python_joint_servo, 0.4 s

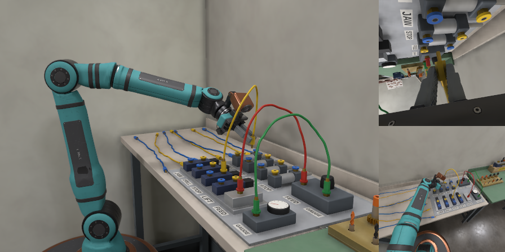R joints -4 -14 120 -62 46 82, 639 -104 138, 61 -60 -52, 70 71 -1, 15. Camera 443 -1340 453, -2 98 -21, 100 1 -2
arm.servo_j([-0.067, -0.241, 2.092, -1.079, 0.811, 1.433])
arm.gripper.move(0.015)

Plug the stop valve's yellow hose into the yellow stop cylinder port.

arm.servo_j([0.117, -0.171, 2.072, -1.194, 0.622, 1.461])
arm.gripper.move(0.000)
